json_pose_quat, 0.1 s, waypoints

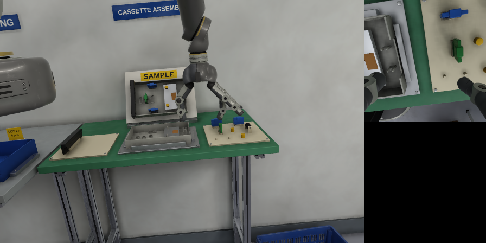R 632 61 85, 0 -1 -100, 65 -76 1, 104, tips 0 -70 176, 30 124 158, 0 58 178, -30 124 157. Base. Camera 48 -560 338, 59 75 -31, 76 -64 -8
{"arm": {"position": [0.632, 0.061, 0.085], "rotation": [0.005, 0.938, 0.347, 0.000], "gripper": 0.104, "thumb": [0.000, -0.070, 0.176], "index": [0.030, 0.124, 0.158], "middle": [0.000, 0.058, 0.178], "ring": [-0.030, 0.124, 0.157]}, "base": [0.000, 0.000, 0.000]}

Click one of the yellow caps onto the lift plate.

{"arm": {"position": [0.649, 0.039, 0.078], "rotation": [0.007, 0.932, 0.364, 0.002], "gripper": 0.087, "thumb": [0.000, -0.062, 0.176], "index": [0.030, 0.125, 0.157], "middle": [0.000, 0.046, 0.178], "ring": [-0.030, 0.125, 0.157]}}
